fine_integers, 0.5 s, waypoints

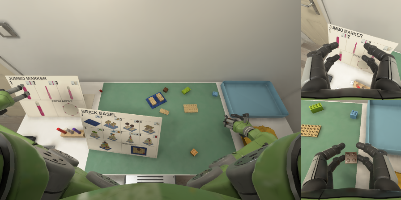R 426 -499 70, 73 11 -67, 14 -99 0, 26, tips 18 -21 147, 18 21 146, -18 22 147, -18 -22 147. L 436 620 357, 77 28 -57, 34 -94 0, 62, tips 18 39 147, 18 -39 147, -18 -39 147, -18 39 147. Base. Head 0 60. Camera 98 0 873, 50 0 -87, 0 -100 0
42556,-49857,7012,-28115,-2048,-12506,2582,1802,-2099,14694,1842,2083,14646,-1842,2207,14651,-1842,-2210,14658,43562,62026,35655,-26120,-4553,-13591,6171,1842,3907,14685,1842,-3864,14686,-1842,-3862,14686,-1842,3861,14685,0,0,0,12,10472

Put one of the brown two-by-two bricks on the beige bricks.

45577,-46625,6591,-28074,-2412,-11941,2633,1804,-2121,14700,1842,2121,14663,-1842,1601,14547,-1842,-1621,14575,43556,62035,35655,-26116,-4548,-13590,6194,1842,3956,14650,1842,-3883,14689,-1842,-3884,14689,-1842,3883,14688,3,-3,-4,15,10472
